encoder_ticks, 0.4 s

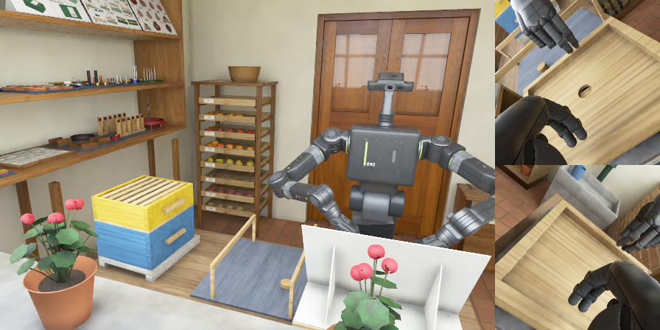R joints 49 36 -54 97 84 -75 -44, 427 -95 128, 0 0 -100, -1 100 0, 35, tips 15 22 125, 23 72 126, 6 72 126, -10 40 66, -21 39 60. L joints 70 42 -79 81 107 -63 -60, 487 149 128, 0 0 -100, -1 100 0, 35, tips 15 -22 124, 24 -71 125, 6 -71 125, -10 -40 66, -22 -40 59. Torso joints 382. Base. Camera 1676 -35 785, -90 -33 -27, -35 94 1
2609,2463,1437,3153,3008,1200,1544,35,15,22,125,23,72,126,6,72,126,-10,40,66,-21,39,60,2839,2524,1147,2973,3267,1331,1366,35,15,-22,124,24,-71,125,6,-71,125,-10,-40,66,-22,-40,59,382,0,0,2048

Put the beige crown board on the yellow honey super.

2608,2463,1438,3153,3008,1200,1543,35,15,21,124,23,71,126,6,71,126,-10,40,65,-21,39,60,2839,2520,1147,2971,3265,1332,1367,35,15,-22,124,24,-71,125,6,-72,125,-10,-40,66,-22,-40,59,382,0,0,2048
